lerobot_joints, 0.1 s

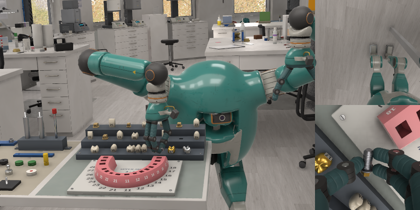R joints 152 82 -108 110 113 -83 96, 490 -241 60, 2 -1 -100, 73 -68 2, 9, tips 0 -12 146, 12 14 146, -12 13 147. L joints 140 70 -67 89 -66 115 -32, 499 199 208, 0 0 -100, 0 -100 0, 126, tips 0 75 145, 12 -74 147, -12 -74 147. Torso joints 315. Base. Camera 1867 -270 510, -97 2 -22, 3 100 -4
{"right_j1.pos": 151.8, "right_j2.pos": 82.3, "right_j3.pos": -107.9, "right_j4.pos": 110.0, "right_j5.pos": 113.2, "right_j6.pos": -83.4, "right_j7.pos": 95.8, "right_grip.pos": 7, "right_thumb_x.pos": 0.0, "right_thumb_y.pos": -12.5, "right_thumb_z.pos": 145.7, "right_index_x.pos": 11.5, "right_index_y.pos": 14.0, "right_index_z.pos": 146.2, "right_middle_x.pos": -11.5, "right_middle_y.pos": 13.3, "right_middle_z.pos": 146.9, "left_j1.pos": 139.9, "left_j2.pos": 69.7, "left_j3.pos": -67.0, "left_j4.pos": 89.3, "left_j5.pos": -66.2, "left_j6.pos": 115.3, "left_j7.pos": -31.9, "left_grip.pos": 100, "left_thumb_x.pos": 0.0, "left_thumb_y.pos": 75.1, "left_thumb_z.pos": 145.4, "left_index_x.pos": 11.5, "left_index_y.pos": -74.0, "left_index_z.pos": 146.6, "left_middle_x.pos": -11.5, "left_middle_y.pos": -74.0, "left_middle_z.pos": 146.5, "t1.pos": 314.6, "forward.pos": 0.0, "left.pos": 0.0, "turn_left.pos": 0.0}

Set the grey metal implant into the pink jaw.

{"right_j1.pos": 149.7, "right_j2.pos": 79.0, "right_j3.pos": -107.0, "right_j4.pos": 104.0, "right_j5.pos": 116.3, "right_j6.pos": -89.0, "right_j7.pos": 116.2, "right_grip.pos": 0, "right_thumb_x.pos": 0.0, "right_thumb_y.pos": -5.6, "right_thumb_z.pos": 143.5, "right_index_x.pos": 11.5, "right_index_y.pos": 10.1, "right_index_z.pos": 145.1, "right_middle_x.pos": -11.5, "right_middle_y.pos": 6.5, "right_middle_z.pos": 144.8, "left_j1.pos": 139.9, "left_j2.pos": 69.7, "left_j3.pos": -67.0, "left_j4.pos": 89.2, "left_j5.pos": -66.2, "left_j6.pos": 115.4, "left_j7.pos": -31.9, "left_grip.pos": 100, "left_thumb_x.pos": 0.0, "left_thumb_y.pos": 75.1, "left_thumb_z.pos": 145.4, "left_index_x.pos": 11.5, "left_index_y.pos": -74.0, "left_index_z.pos": 146.6, "left_middle_x.pos": -11.5, "left_middle_y.pos": -74.0, "left_middle_z.pos": 146.6, "t1.pos": 314.3, "forward.pos": 0.0, "left.pos": 0.1, "turn_left.pos": 0.0}
